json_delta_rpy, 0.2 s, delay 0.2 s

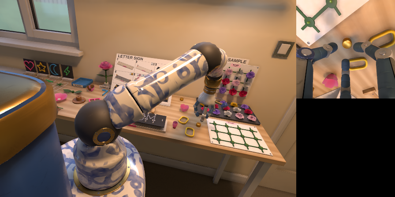R 544 -341 66, 0 -1 -100, -42 91 0, 35, tips 0 -26 147, 22 13 147, -22 12 147. Base. Camera -232 -161 550, 87 14 -48, 20 -98 8

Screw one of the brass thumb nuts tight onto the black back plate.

{"arm": {"position": {"x": 0.3, "y": 0.4, "z": -16.7}}}
